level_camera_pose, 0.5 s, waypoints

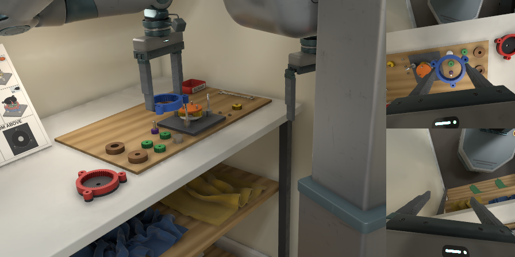R 295 454 1152, 0 100 0, -89 0 -45, 128. L -97 369 1072, 0 100 -1, -65 -1 -76, 91. Base. Camera 486, -3 39 92, 100 7 0
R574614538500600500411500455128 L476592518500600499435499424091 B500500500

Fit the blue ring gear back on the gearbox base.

L491593541500600500434500424087
